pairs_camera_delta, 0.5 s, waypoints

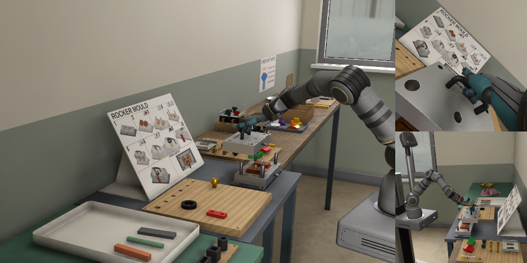R 168 27 1681, -25 93 26, -87 -33 35, 0, tips 46 84 65, 19 38 58, 5 40 53. Base. Camera 557, 2 -97 -25

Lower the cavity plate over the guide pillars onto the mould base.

position x=+38 y=+28 z=-17 rotation rx=-0.2 ry=+0.0 rz=-0.5 thumb thumb_x=-1 thumb_y=+0 thumb_z=+0 index index_x=+0 index_y=+0 index_z=-6 middle middle_x=+0 middle_y=+1 middle_z=-5 | base forward=+0 left=+0 turn_left=+0.0
